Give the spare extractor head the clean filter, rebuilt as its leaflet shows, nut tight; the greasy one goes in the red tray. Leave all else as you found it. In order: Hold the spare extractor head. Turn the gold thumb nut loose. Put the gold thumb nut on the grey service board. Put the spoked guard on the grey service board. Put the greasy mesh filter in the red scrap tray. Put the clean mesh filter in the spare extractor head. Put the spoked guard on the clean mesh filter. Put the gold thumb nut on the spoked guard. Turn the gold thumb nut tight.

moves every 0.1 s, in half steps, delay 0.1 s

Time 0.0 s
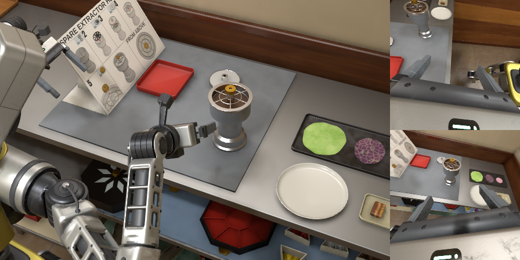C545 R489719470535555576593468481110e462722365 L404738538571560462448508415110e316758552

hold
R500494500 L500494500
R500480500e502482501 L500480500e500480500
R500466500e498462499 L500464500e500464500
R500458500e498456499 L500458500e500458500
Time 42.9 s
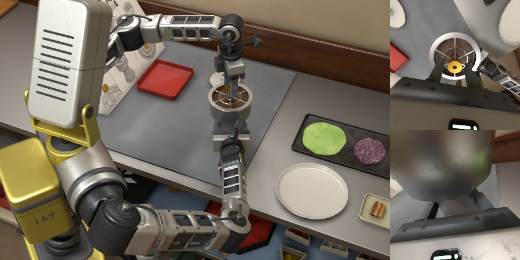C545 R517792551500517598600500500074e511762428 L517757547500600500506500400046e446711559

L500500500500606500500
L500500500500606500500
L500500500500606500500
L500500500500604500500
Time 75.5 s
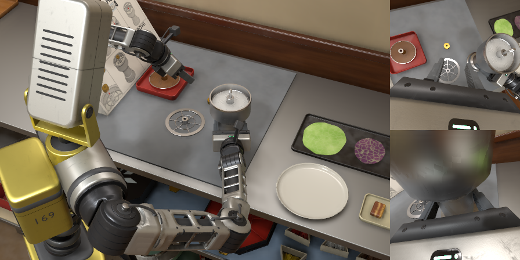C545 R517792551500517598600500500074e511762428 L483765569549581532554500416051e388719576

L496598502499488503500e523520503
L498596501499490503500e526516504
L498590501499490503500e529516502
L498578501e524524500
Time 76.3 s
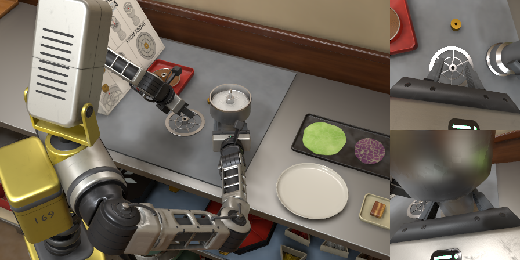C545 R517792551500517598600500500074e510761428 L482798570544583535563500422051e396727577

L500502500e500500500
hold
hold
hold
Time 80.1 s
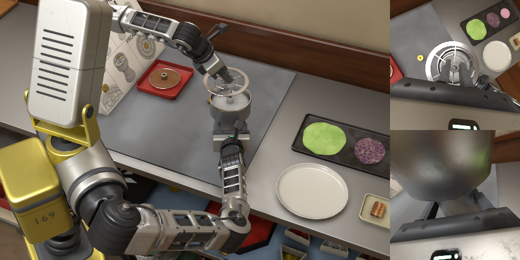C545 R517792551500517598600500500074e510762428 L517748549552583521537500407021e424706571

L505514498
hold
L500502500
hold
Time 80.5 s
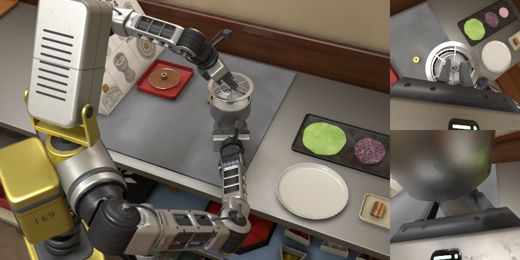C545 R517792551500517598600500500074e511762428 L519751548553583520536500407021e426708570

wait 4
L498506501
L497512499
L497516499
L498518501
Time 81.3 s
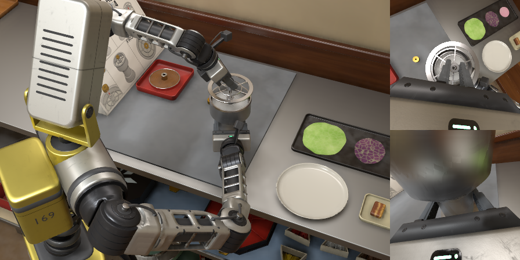C545 R517792551500517598600500500074e511761428 L519752548553583520536500407021e426708570

L500524500
L500530500
L500528500
L500520500
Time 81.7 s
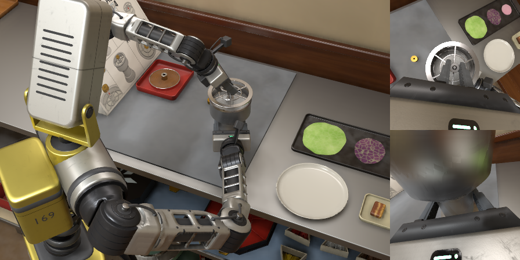C545 R517792551500517598600500500074e511761428 L518759548553583520536500407021e426711571

L499508498
hold
hold
L500502500500500500530
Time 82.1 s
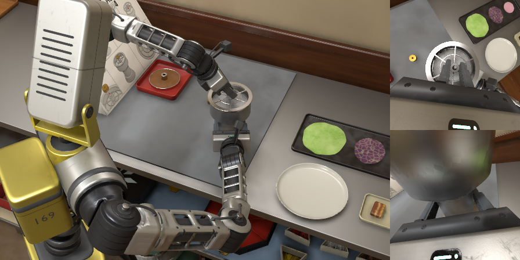C545 R517792551500517598600500500074e511761428 L518761548553582521536500407021e426712571

hold
L500500500
hold
L500496500
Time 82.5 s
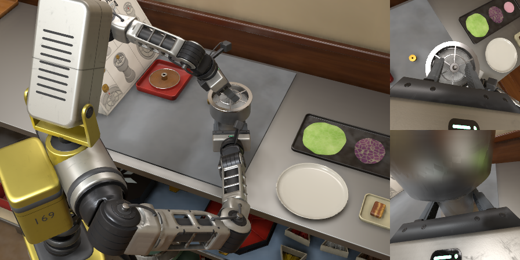C545 R517792551500517598600500500074e511761428 L518761548553582521536500407051e426712571

L500484500
L499468503
L498452505
L496446517499500503500
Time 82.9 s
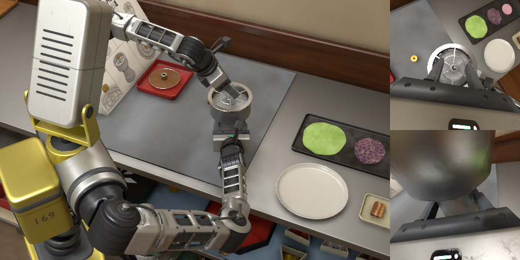C545 R517792551500517598600500500074e511761428 L518756548553582521536500407051e426711571

L488464547495496509500
L478486575491490515500e475490507
L472502591488488518500
L472506595488488518500
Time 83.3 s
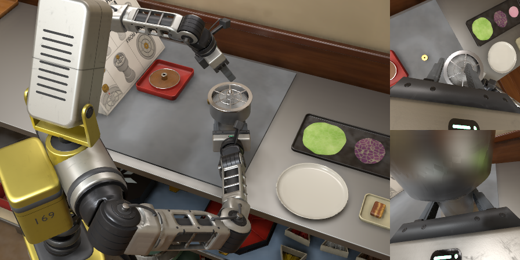C545 R517792551500517598600500500074e511761428 L514749563543588518542498409051e421707572

L470516596489488520500
L471524593489486520500
L474546581487486521500
L476568565486486523500
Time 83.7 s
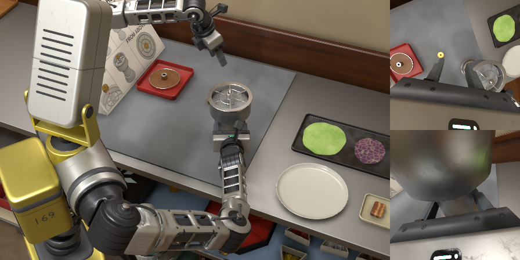C545 R517792551500517598600500500074e511761428 L508756583527595513551497414051e421710572

L483584545488486523500
L488594527489486520500
L489600516490488517500
L492600512490488517500
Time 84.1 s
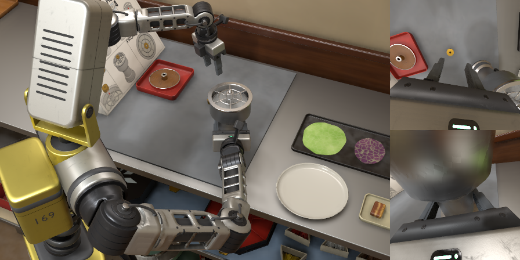C545 R517792551500517598600500500074e511762428 L505776590511599505560498420051e429718570

L493596510492488517500
L494588507493490514500
L496574506495494509500
L499558503
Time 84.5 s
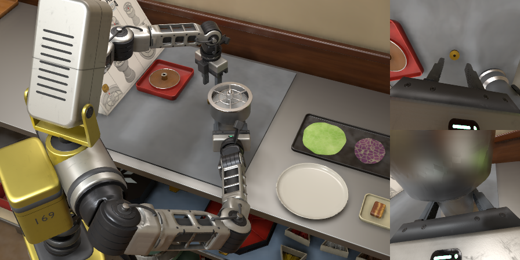C545 R517792551500517598600500500074e511762428 L503794592500600500565500424051e436726567

L500536500
L500518500
hold
L500502500
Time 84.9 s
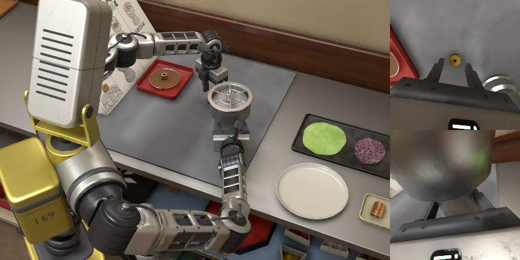C545 R517792551500517598600500500074e511761428 L503801592500600500566500424051e438731565

hold
hold
L500510500
L500522500500498500500
L500530500
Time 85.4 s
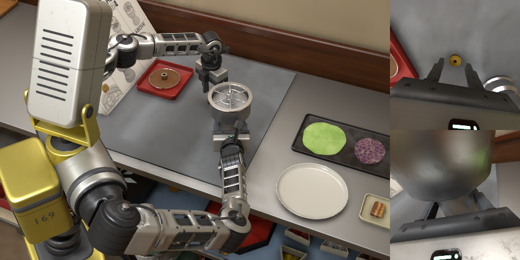C545 R517792551500517598600500500074e511761428 L503803592500600500566500425051e439732564

L502532499
L500526500
L500518500
hold
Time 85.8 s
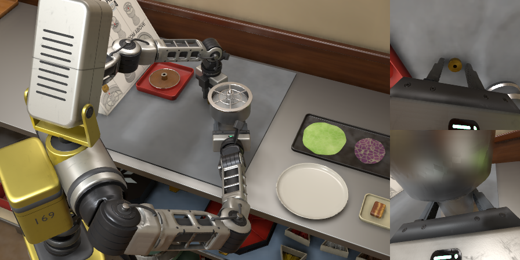C545 R517792551500517598600500500074e511761428 L503808592500600500566500425051e440734563

L502504499
hold
hold
L500500500500500500460
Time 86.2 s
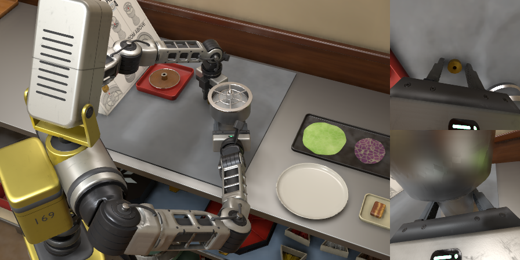C545 R517792551500517598600500500074e511761428 L504809592500600500566500425051e440735563

L498500501500500500460
L498500501500500500464
L500500500
L500496500
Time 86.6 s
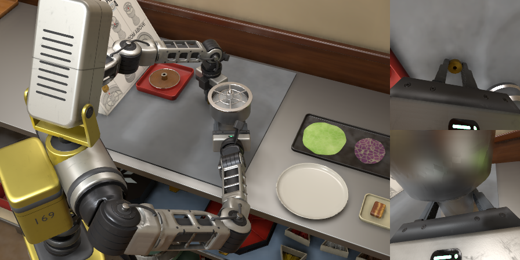C545 R517792551500517598600500500074e511761428 L503809592500600500566500425030e440735563

L500482500
L500464500500496500500
L501438497500480500500
L502416495500462500500
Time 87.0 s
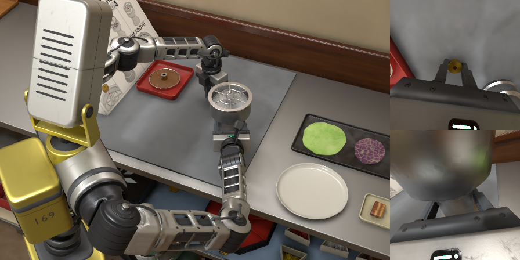C545 R517792551500517598600500500074e511761428 L503804592500600500569500427030e439733564

L503402492500448500500e490444513
L502396490498444501500
L502394490498442501500
L502396490500442500500
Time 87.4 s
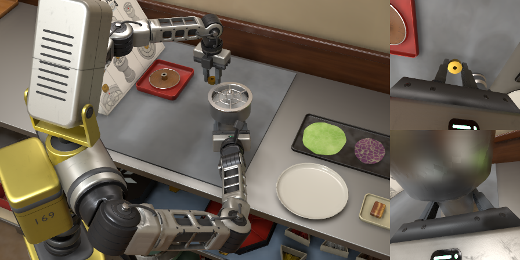C545 R517792551500517598600500500074e511761428 L504782590500600500591500459030e436722567

L504398489501442502500
L506398484498440501500
L509402470498436501500
L513412455500432500500
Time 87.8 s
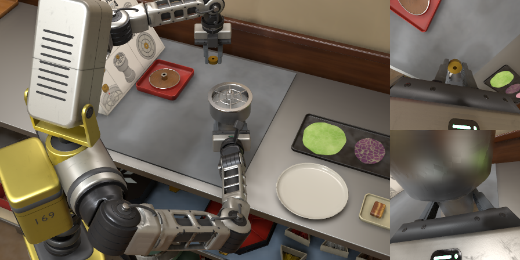C545 R517792551500517598600500500074e511762428 L505759587500600500600500504030e436711566

L521432434501430502500
L527450416500432500500
L529468407500436500500
L528478405498440501500
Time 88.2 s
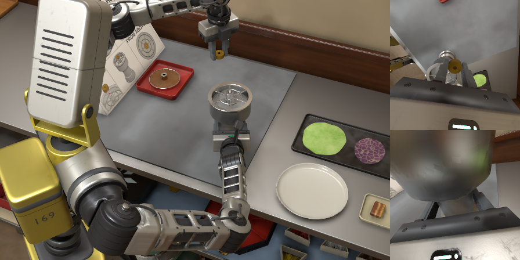C545 R517792551500517598600500500074e511761428 L510744568500600501582500558030e440702561

L530484404498444501500
L528488409500448500500
L519502435500460500500e517486479
L512516462499474498500
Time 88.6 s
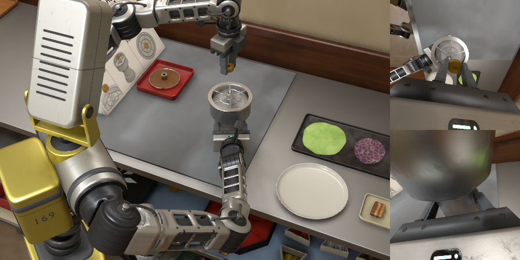C545 R517792551500517598600500500074e511761428 L516742550500600501555500584030e445699556

L505518482
L502514495
L500506500498500501500
L501502502
